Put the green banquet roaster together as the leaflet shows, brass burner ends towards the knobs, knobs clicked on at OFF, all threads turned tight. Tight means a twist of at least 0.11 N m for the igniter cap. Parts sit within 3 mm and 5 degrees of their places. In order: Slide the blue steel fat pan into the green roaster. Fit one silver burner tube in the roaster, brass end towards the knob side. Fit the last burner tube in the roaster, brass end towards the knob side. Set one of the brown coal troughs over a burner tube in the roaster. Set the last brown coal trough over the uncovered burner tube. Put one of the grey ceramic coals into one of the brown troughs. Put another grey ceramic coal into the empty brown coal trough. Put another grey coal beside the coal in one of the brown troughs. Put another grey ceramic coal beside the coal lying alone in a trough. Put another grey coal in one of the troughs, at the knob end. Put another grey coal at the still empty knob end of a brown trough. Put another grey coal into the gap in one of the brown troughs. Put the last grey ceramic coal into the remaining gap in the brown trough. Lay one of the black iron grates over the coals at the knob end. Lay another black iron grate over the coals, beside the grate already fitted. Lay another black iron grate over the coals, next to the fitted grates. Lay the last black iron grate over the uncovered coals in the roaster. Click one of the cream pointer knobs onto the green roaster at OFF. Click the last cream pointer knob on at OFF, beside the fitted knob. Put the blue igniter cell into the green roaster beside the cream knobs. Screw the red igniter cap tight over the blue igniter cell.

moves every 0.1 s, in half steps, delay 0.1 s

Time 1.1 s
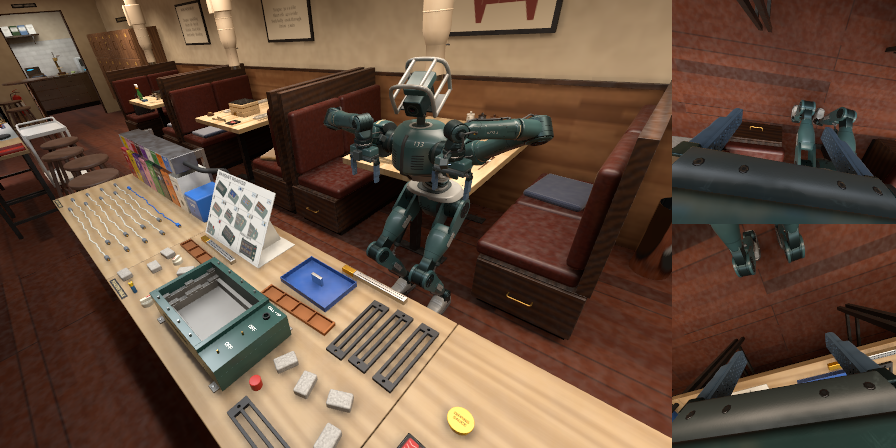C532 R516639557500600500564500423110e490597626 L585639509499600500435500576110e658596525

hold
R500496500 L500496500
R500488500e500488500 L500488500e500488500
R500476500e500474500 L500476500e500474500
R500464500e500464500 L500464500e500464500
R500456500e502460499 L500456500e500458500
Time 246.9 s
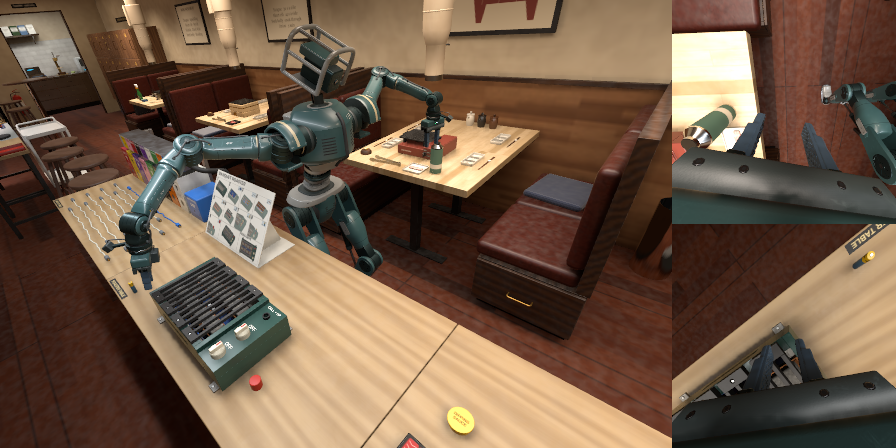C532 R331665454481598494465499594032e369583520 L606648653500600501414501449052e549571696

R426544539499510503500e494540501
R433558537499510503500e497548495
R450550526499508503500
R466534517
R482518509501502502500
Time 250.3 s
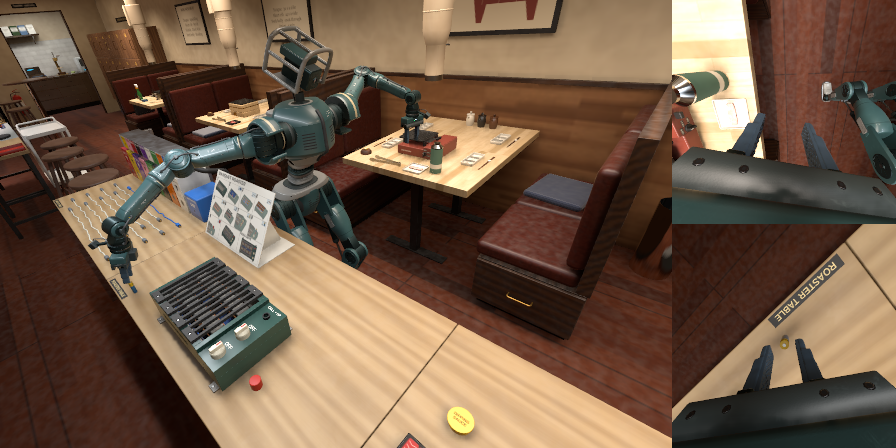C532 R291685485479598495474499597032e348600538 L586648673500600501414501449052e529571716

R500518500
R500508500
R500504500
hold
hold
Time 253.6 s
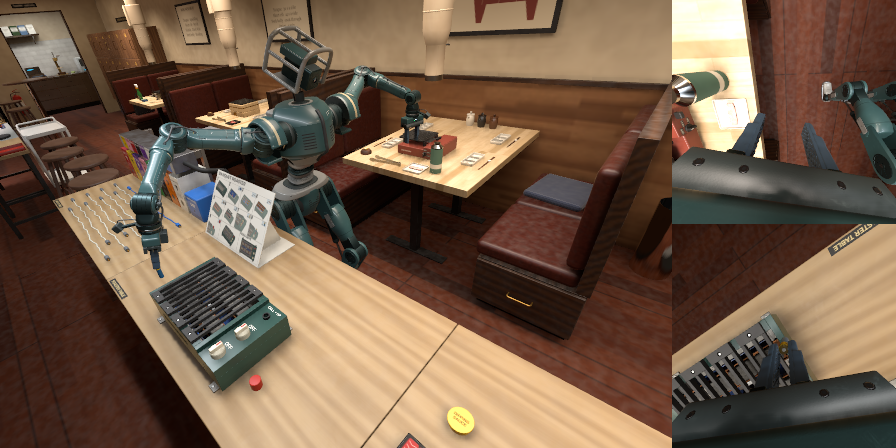C532 R341655461480598491456500590013e352577537 L586648673500600501414501449052e529571716

R617500446500486500500
R615500447500486500500
R615500447500488500500
R615500447499488498500
R615502447499488498500
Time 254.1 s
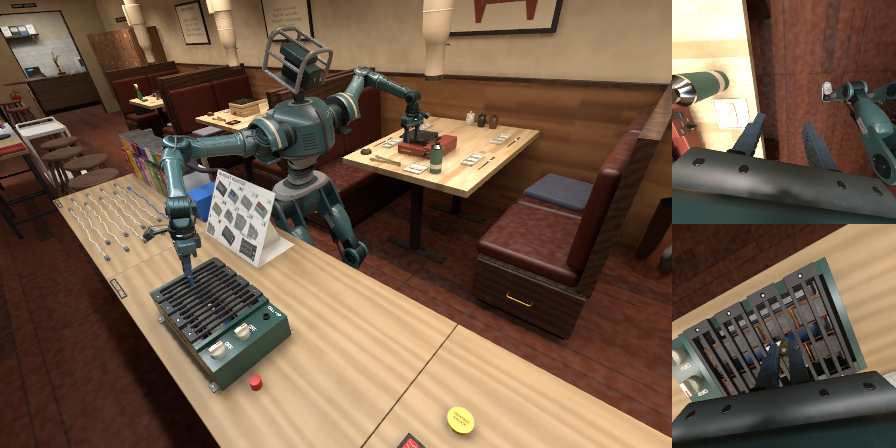C532 R373654447481598489446499584013e359584522 L586648673500600501414501449052e529571716

R615500447500488500500
R617500446500488500500
R617502446500486500500
R615506447498486501500e592558440
R612510449497488499500
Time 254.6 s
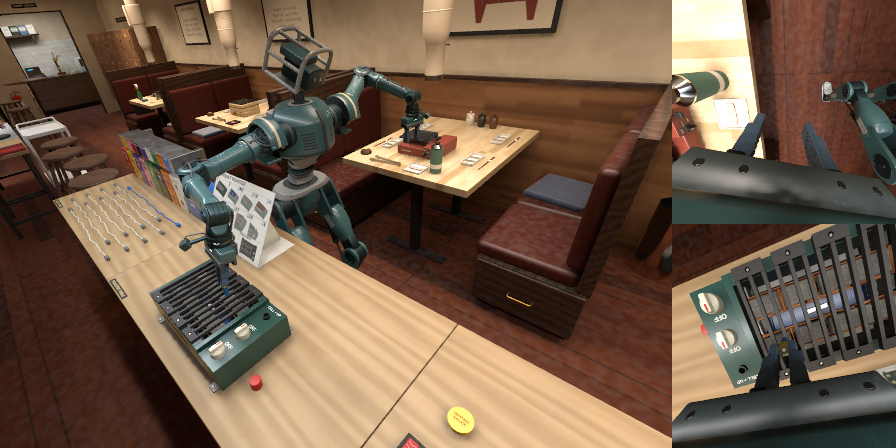C532 R404654433483598488437499577013e376603504 L586648673500600501414501449052e529571716

R601516454497490499500
R583524463500490500500
R555522475
R531514485498496501500
R515506493
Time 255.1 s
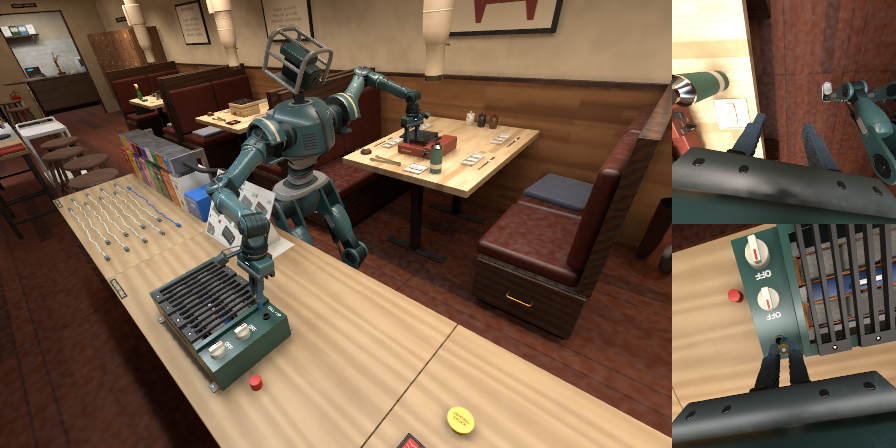C532 R428659422484598486430499571013e399611494 L586648673500600501414501449052e529571716

R508504497
hold
hold
hold
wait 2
R499508498
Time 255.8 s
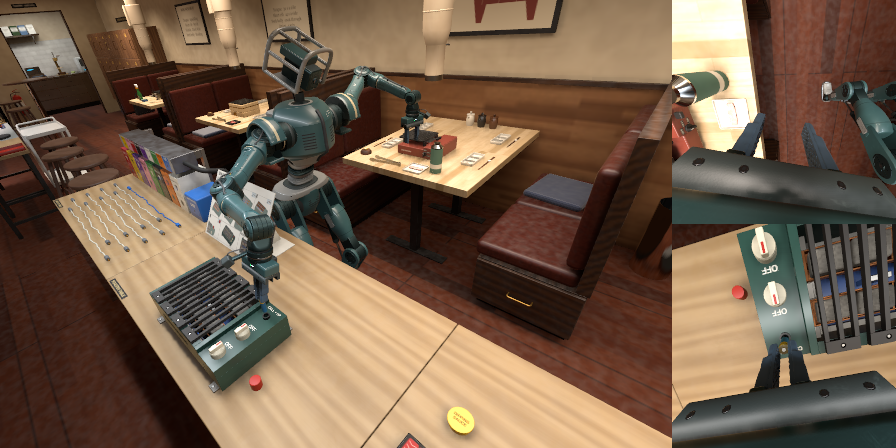C532 R430660421484598485429499571013e401612493 L586648673500600501414501449052e529571716

R499516498
R500516500
R500510500
R500506500
hold
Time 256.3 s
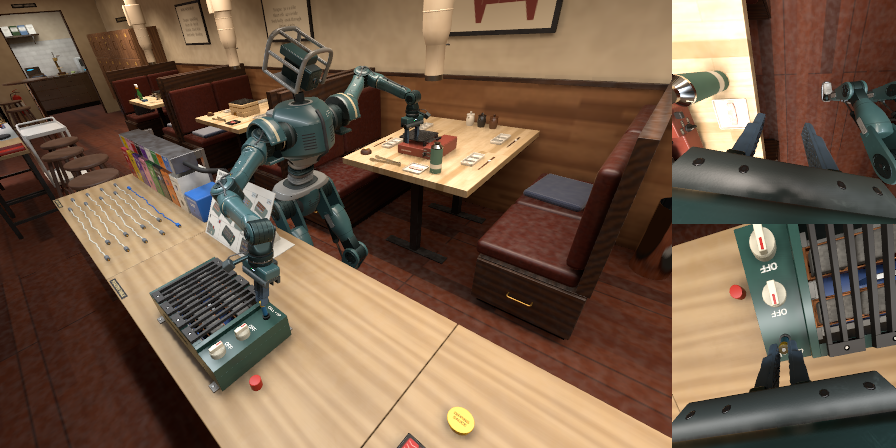C532 R430663420484598485429499571013e401612493 L586648673500600501414501449052e529571716

hold
R500500500
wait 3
R500502500502500496500
hold
R500506500
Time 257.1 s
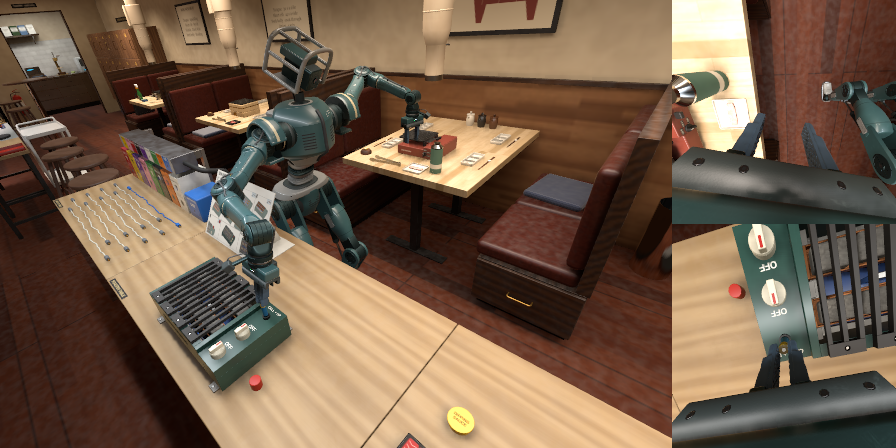C532 R430664420485598486430500571013e401613493 L586648673500600501414501449052e529571716

R500510500502500499500
R500510500
R500508500
R500506500
hold
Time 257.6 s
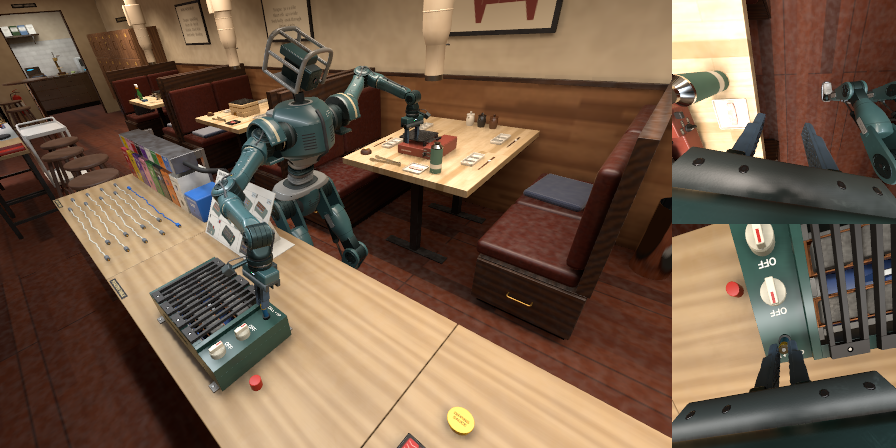C532 R430666420486598487429499571013e402613493 L586648673500600501414501449052e529571716

hold
hold
R500512500
R500524500
R500532500
R500532500
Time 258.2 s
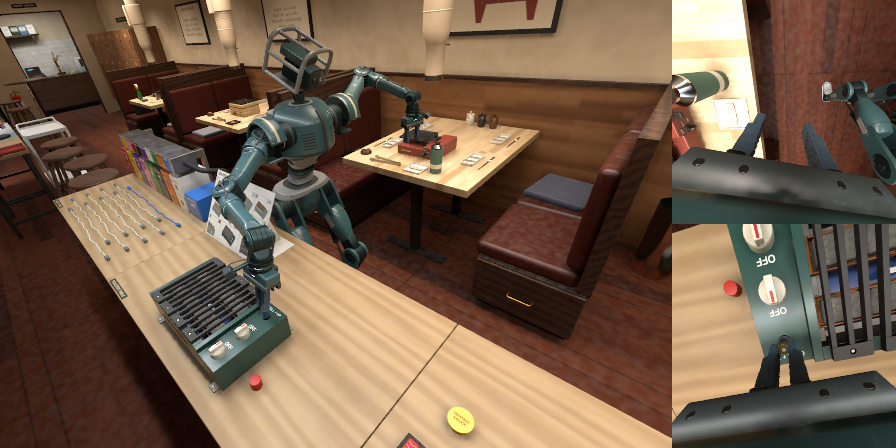C532 R430669420486598487429499571013e402614494 L586648673500600501414501449052e529571716

R500524500
R500516500
R500508500
hold
hold
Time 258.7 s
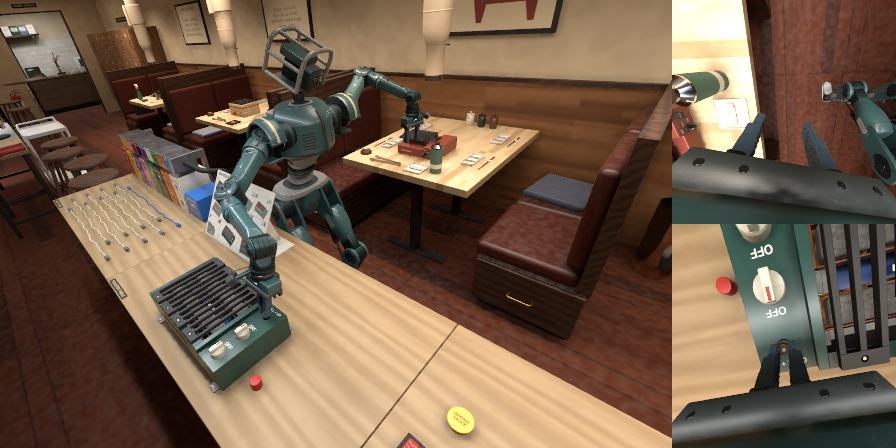C532 R430675420486598487429499571013e403616494 L586648673500600501414501449052e529571716

R500500500500500500515
hold
hold
hold
hold
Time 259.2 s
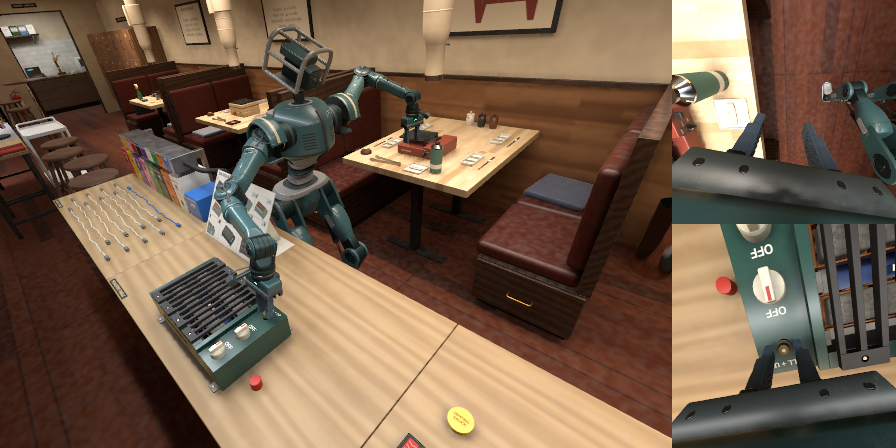C532 R430675420486598487429499571028e403616494 L586648673500600501414501449052e529571716

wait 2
R500486500
R500472500500500500522
R500466500
R500472500
R500482500
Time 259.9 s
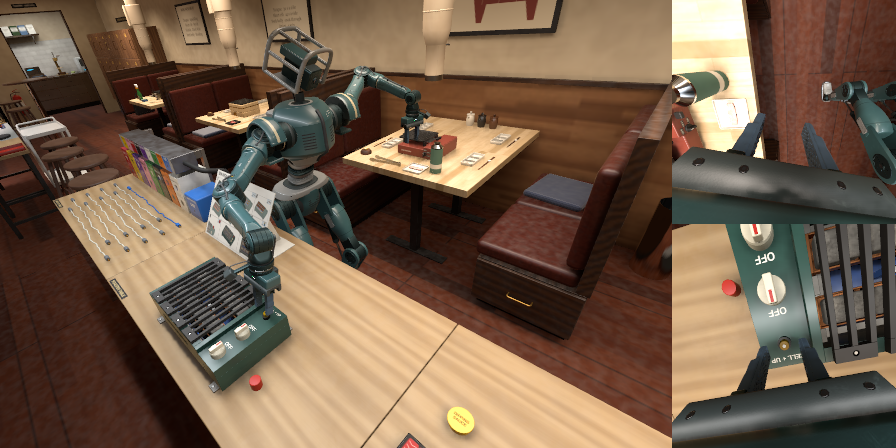C532 R430669420486598487429499571046e402615494 L586648673500600501414501449052e529571716

R502490499
hold
R500500500
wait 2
B503500500
B510500500
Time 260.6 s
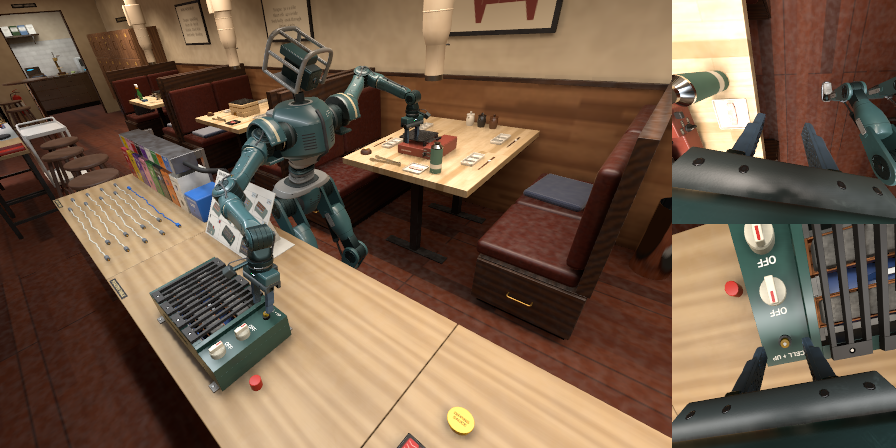C532 R430667420486598487429499571050e402614493 L586648673500600501414501449052e529571716

B521500500
B532500500
B541500501
B549500501
B556500501
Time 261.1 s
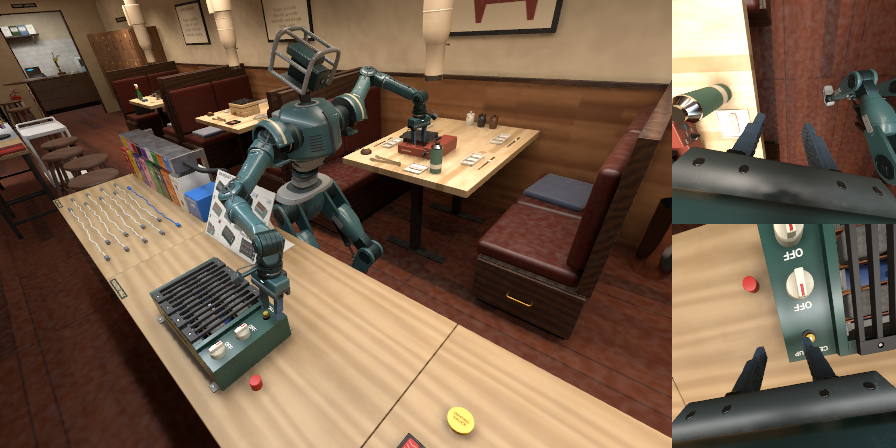C532 R439667411486598487429500571050e411614484 L595648664501600501414501449052e538571707

B562500501
B566500501
B567500500
B567500500
B565500501
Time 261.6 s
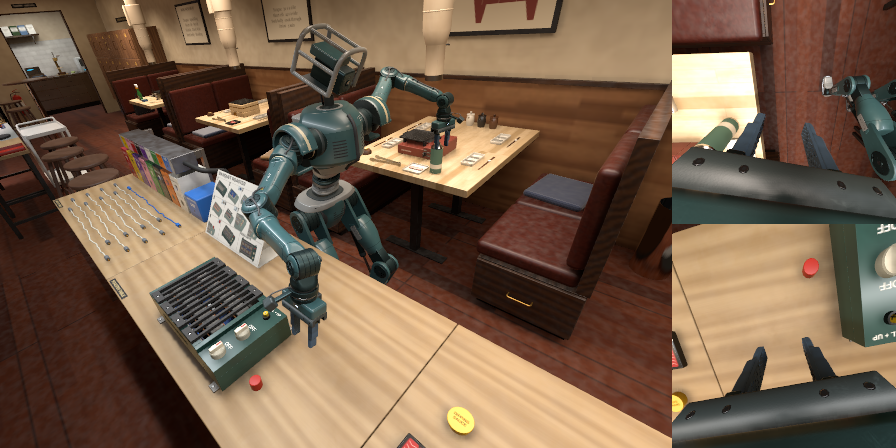C532 R463667388486598487429499571050e435614461 L619648641500600501414501449052e561571683

B562500501
B556500501
R498498501 B550500501
B541500501
B532500500
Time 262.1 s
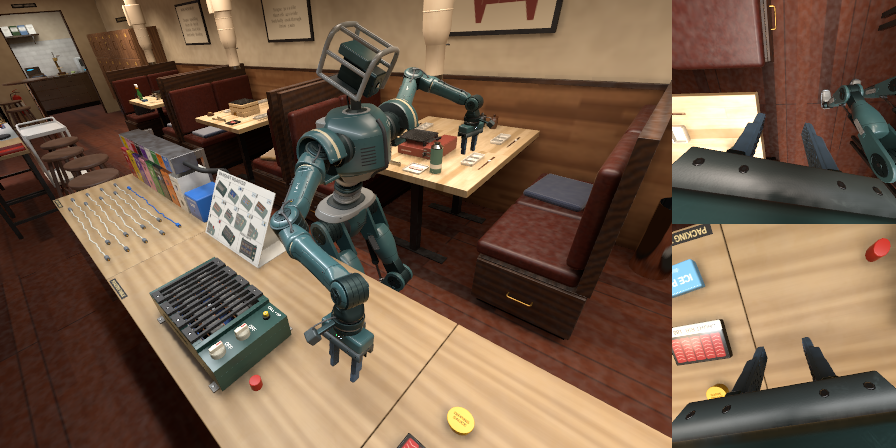C532 R487667365486598487429499570050e459614438 L642648619500600501414501449052e584571661

B522500500
B511500500
hold
hold
hold
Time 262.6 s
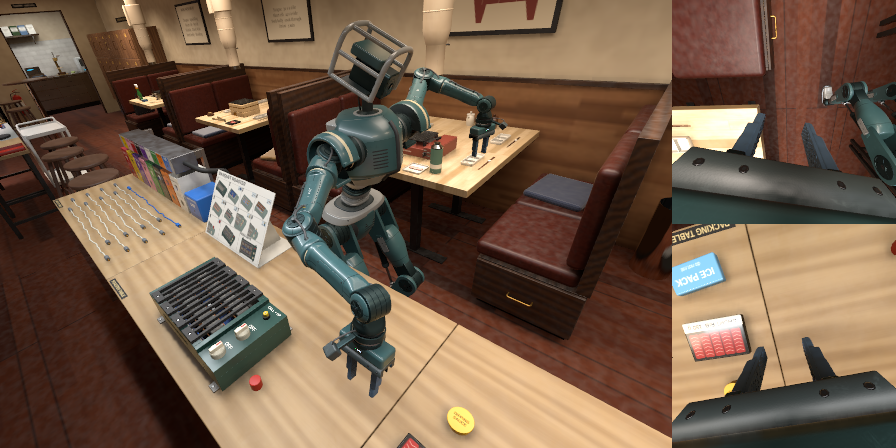C532 R495667358486598487429499570050e466614431 L649648611500600501414501449052e591571654

hold
hold
hold
R498500501500498500500
R486504504502490499500
R467508511502480499500
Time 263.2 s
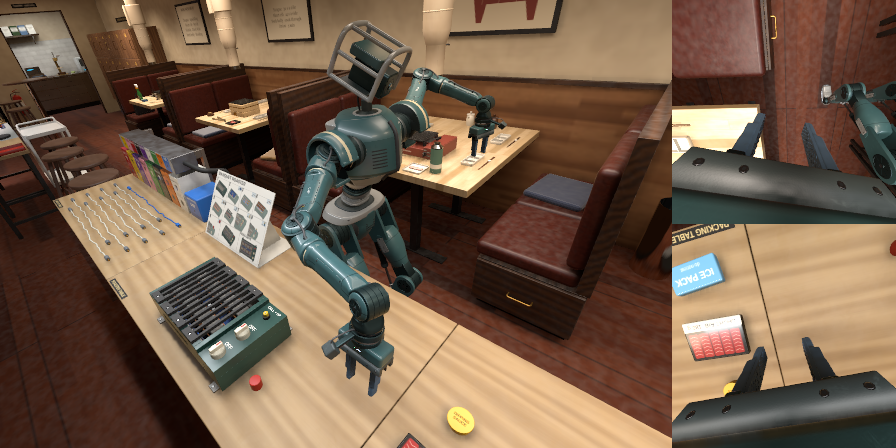C532 R494667358486598487429499570050e466614431 L649648612500600501414501449052e591571654

R440516521503462498500
R417522530505444497500
R402526535507434496500
R396526537508430495500
R394526538510430496500
